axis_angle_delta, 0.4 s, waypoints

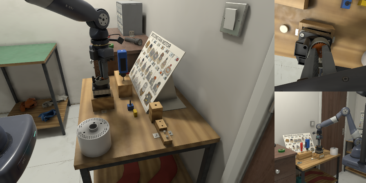R 453 237 158, 1 0 -100, 48 -88 1, 10. Base. Camera 435 -463 468, 20 85 -50, 97 -23 -1

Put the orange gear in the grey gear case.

position: 0.0 0.0 0.0; rotation: 0.52 -0.85 -0.01 0.1; gripper: 2.5
base: 0.0 0.0 0.0
